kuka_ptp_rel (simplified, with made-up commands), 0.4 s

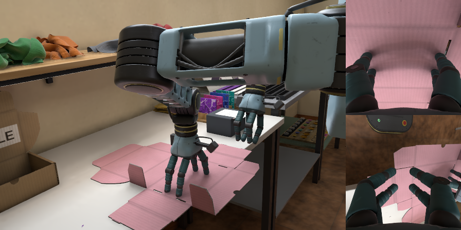R joints 83 65 -102 124 89 -58 -35, 375 -147 78, -1 38 -93, -1 93 38, 24, tips 19 -21 130, 19 19 130, -19 19 130, -19 -19 130. L joints 90 21 -116 92 88 -63 -18, 450 60 14, 1 0 -100, -1 100 0, 112, tips 18 67 131, 19 -66 131, -19 -66 131, -19 67 131. Torso joints 696. Base. Camera 8 653 428, 60 -74 -30, -79 -62 -5

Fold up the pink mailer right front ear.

R: PTP_REL {A1 -6.24, A2 8.17, A3 0.59, A4 0.12, A5 11.77, A6 9.53, A7 -17.58}
R: GRIP(30.0)
L: PTP_REL {A1 -0.02, A2 -0.05, A3 0.02, A4 -0.10, A5 0.04, A6 -0.02, A7 -0.06}
L: SET_middle({middle_x 0.0, middle_y -0.7, middle_z 1.0})
L: SET_ring({ring_x 0.0, ring_y -1.2, ring_z 0.8})
